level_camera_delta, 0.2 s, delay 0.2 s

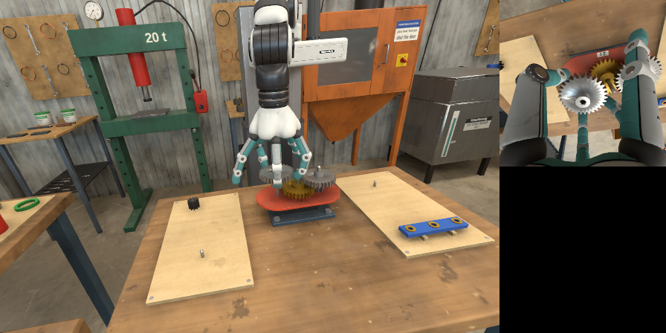R 41 242 470, 0 100 0, 53 0 -85, 73, tips 0 -44 147, 98 -31 141, 27 36 147, -26 36 147, -89 -29 145. Base. Camera 350, -4 43 90, 100 8 0

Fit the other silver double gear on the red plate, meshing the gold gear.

R499524501500500500485t500509497i502499499m494493498r504494498l500500500 B500500500
